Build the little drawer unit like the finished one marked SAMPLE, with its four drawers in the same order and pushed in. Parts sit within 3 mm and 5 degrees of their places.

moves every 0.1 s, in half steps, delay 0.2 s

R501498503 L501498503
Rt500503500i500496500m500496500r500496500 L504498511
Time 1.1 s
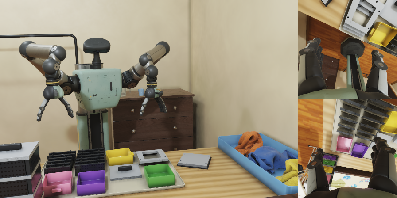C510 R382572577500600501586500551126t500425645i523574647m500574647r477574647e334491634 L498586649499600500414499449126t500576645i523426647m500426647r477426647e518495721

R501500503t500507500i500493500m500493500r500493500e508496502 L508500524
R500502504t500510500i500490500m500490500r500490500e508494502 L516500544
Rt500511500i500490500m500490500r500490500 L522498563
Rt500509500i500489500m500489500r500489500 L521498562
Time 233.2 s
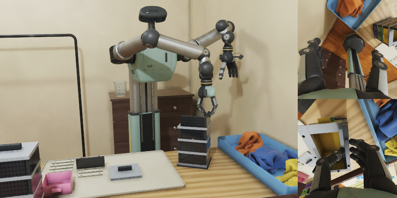C510 R571582612504600498594496466011t500485645i523513647m500513646r477513647e498482621 L615539679499600499428499430126t500576645i523426647m500426647r477426647e632462750

Rt500493500i500506500m500506501
Rt500495500r500505500
Rm500502500
R497488501t500501500i500499500m500499500r500499500
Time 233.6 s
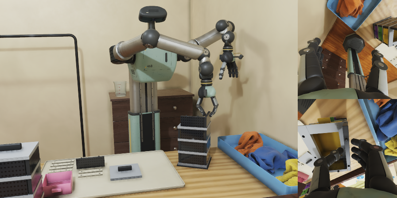C510 R571582612504600498594496466021t500480645i523519646m500518646r477519646e499482621 L615539679499600499428499430126t500576645i523426647m500426647r477426647e632462750

R497472501t500505499i500497499m500497499r500497499
R490454502500496500500t500500501i500499500m500499500r500499500
R475438501500486500500t500504499i500498499m500498499r500498499
R454440497500476500500t500499500i500500501m500500501r500500501e458450490
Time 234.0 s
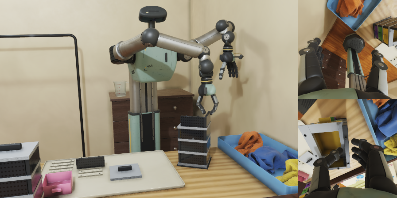C510 R571578612504600498594496466020t500480644i523518646m500518646r477518646e498481621 L615539679499600499428499430126t500576645i523426647m500426647r477426647e632462750

R428462496500468500500e438452480
R407486494500464500500m500501500e423468471
R394500489502464501500
R389508489501464503500
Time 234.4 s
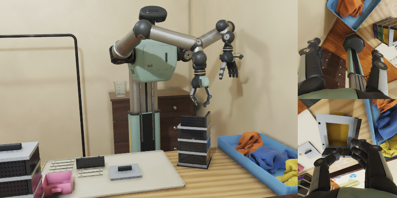C510 R560569611504600498599496485020t500481644i523518647m500518647r477518647e488471618 L615539679499600499428499430126t500576645i523426647m500426647r477426647e632462750

R390510492499464502500i500500499
R390510492499464502500e408486483
R388510491501464503500e411488489
R390508492501464503500e410492493
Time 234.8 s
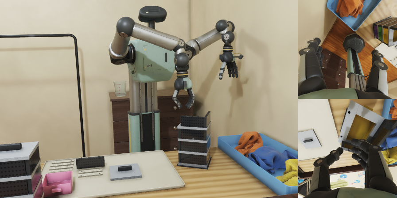C510 R537570609504600500599496512021t500480645i523518647m500518646r477518647e468467612 L615539678499600499428499430126t500576645i523426647m500426647r477426647e632462750

R388510491500464500500e405496497
R388510491500464500500
R388510491499464502500e399520501
R390510492499464502500e394538503
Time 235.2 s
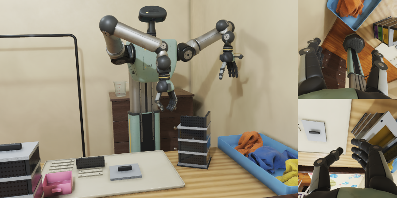C510 R513573607504600501592496539021t500480645i523518646m500518646r477518647e447465610 L615539679499600499428499430126t500576645i523426647m500426647r477426647e632462751

R388510491501464503500e393544509
R388510491501464503500
R388510491499464502500
R390510492499462502500
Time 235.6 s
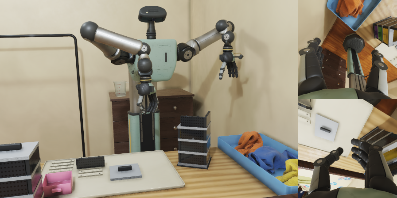C510 R492575605503600502580496559021t500480645i523518646m500518646r477518647e423471612 L615539679499600499428499430126t500576645i523426647m500426647r477426647e632462751

R390512492499462502500
R392518493499464502500
R396526493497464501500
R401536493496462503500
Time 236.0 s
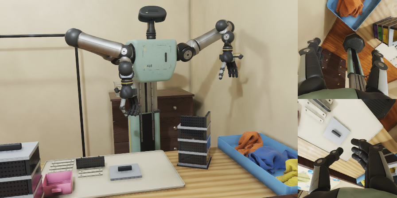C510 R468577603503600502561497579021t500480645i523518646m500518646r477518647e400478620 L615539679499600499428499430126t500576645i523426647m500426647r477426647e632462751

R405544493498462504500e442560545
R411554494499462502500e448568546
R416566494499462502500e454562544
R420572494497462501500e467548539
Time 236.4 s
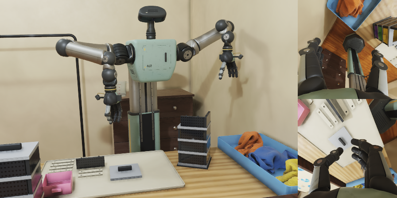C510 R445586601502600502534498594021t500480645i523518646m500518646r477518647e384490631 L615539679499600499428499430126t500576645i523426647m500426647r477426647e632462750

R422576495497462501500e474536534
R426578496497462501500e481528529
R428580496497464501500e488520523
R431578495497468501500e493516514
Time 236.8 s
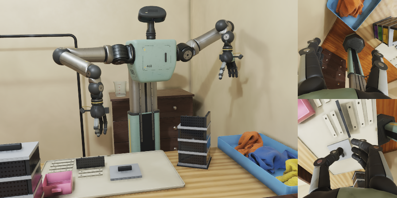C510 R427602599501600501507499600021t500480645i523518646m500518646r477518647e376501641 L615539679499600499428499430126t500576645i523426647m500426647r477426647e632462750

R437572496497474501500e498512508
R452562498497482501500e503508499
R476548499e508508488
R495530502500498500500e509506487 Le501500498
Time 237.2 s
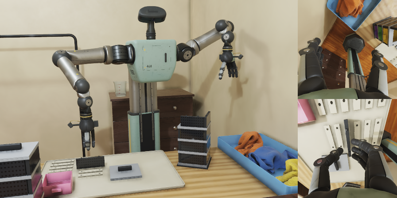C510 R413619598501600501485500599021t500480645i523518646m500518646r477518647e373505644 L614539678499600499428499430126t500576645i523426647m500426647r477426647e632462750

R501512503
hold
hold
hold
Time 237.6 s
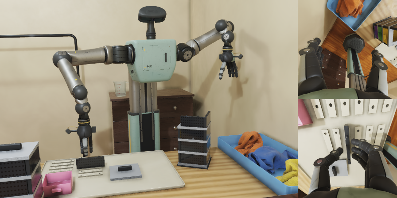C510 R411625598501600501483499599021t500480645i523518646m500518646r477518647e375506643 L615539678499600499428499430126t500576645i523426647m500426647r477426647e632462750

hold
hold
R503498504
R504498504
hold
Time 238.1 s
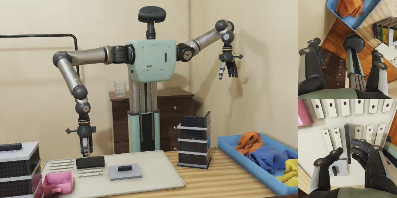C510 R411625598501600501483500599021t500480645i523518646m500518646r477518647e375506643 L615539678499600499428499430126t500576645i523426647m500426647r477426647e632462750

hold
hold
R501510503
R503522504
R503532504499500502500
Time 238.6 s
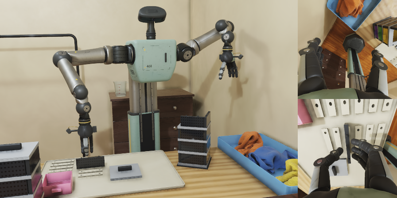C510 R412625598501600501483500599021t500480645i523518646m500518646r477518647e375506643 L615539678499600499428499430126t500576645i523426647m500426647r477426647e632462750

R503536504e516512481
R502532501e512512486
R501524503t500501500i500499500m500499500r500497499
R499512502t500504500i500496500m500496500r500494499
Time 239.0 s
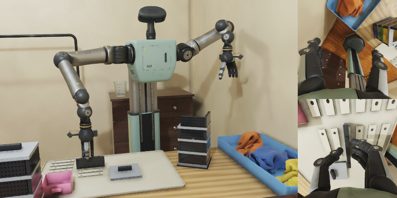C510 R412632598500600500483500599021t500480645i523518646m500518646r477518647e377508639 L615539678499600499428499430126t500576645i523426647m500426647r477426647e632462750

R499504502
Rt500504500i500496500m500496500r500495500
Rt500504500i500496500m500496500r500496500
Rt500504500i500496500m500496500
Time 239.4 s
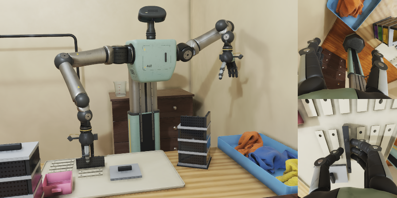C510 R412635598500600500483500599016t500482645i523515646m500516646r477514646e378509637 L615539678499600499428499430126t500576645i523426647m500426647r477426647e632462750

R501498503t500502500i500496500m500496500r500501500
R501496503t500505498i500498499m500499499r500497499
R501484503t500514493i500494497m500494497r500492496
R499470502t500522488i500490495m500490495r500487494
